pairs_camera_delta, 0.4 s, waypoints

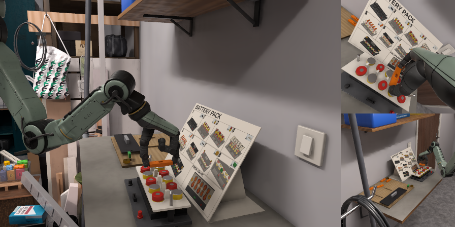R -29 141 834, -2 98 21, 94 -5 33, 47, tips 20 11 149, 19 100 150, 8 53 79, -13 50 70. Base. Camera 453, 2 -98 -20

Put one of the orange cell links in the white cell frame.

position x=+20 y=+34 z=-71 rotation rx=-0.6 ry=+3.2 rz=+0.8 grip=-15 thumb thumb_x=+0 thumb_y=+7 thumb_z=+0 index index_x=+1 index_y=-6 index_z=+0 middle middle_x=+0 middle_y=-1 middle_z=+0 ring ring_x=+0 ring_y=-1 ring_z=+0 | base forward=+0 left=+0 turn_left=+0.0
